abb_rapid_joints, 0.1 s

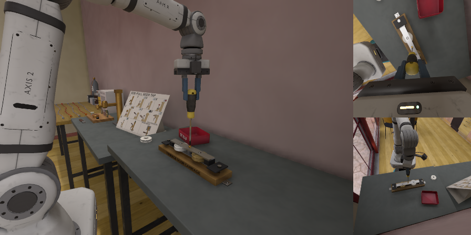R joints -16 8 92 -1 81 115, 503 128 1096, 0 -2 -100, 99 -14 0, 30. Torso joints 382. Camera 220 -402 1170, 39 89 -24, 92 -40 0
MoveAbsJ [-16.5,7.7,91.8,-0.8,80.9,114.6], vmax, fine, tool0;
g_MoveTo 30.4;
Set_torso [381.9];

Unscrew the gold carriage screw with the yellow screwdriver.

MoveAbsJ [-16.5,7.8,92.5,-0.8,80.0,114.0], vmax, fine, tool0;
g_MoveTo 21.0;
